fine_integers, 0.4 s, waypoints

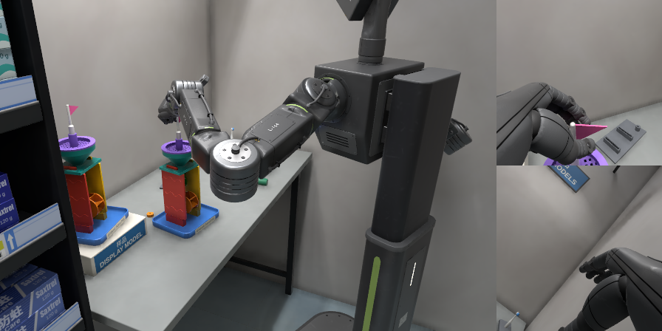R 351 -372 358, 69 32 -65, 59 27 76, 81, tips 13 -10 103, 18 89 104, 3 90 105, -11 90 102, -24 88 86. L 427 344 332, 33 -58 -74, -92 -36 -13, 14, tips 13 -26 104, 20 -52 106, 6 -53 105, -9 -34 52, -18 -33 48. Base. Camera -513 964 675, 67 -63 -40, -68 -73 1
35089,-37160,35778,13460,21095,9804,8060,1254,-1037,10328,1775,8902,10426,331,8965,10527,-1054,8994,10217,-2367,8786,8575,42724,34394,33156,21741,-15689,9378,1375,1279,-2634,10426,2031,-5243,10553,576,-5295,10504,-863,-3423,5196,-1795,-3309,4771,0,0,0

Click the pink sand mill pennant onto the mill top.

34999,-37230,35770,13517,21093,9826,8060,1252,-1034,10329,1776,8898,10428,329,8961,10528,-1056,8989,10218,-2368,8783,8577,42428,34903,33817,21756,-15646,9239,1373,1315,-2641,10406,2033,-5315,10559,569,-5349,10506,-861,-3417,5555,-1832,-3339,4938,0,6,-2
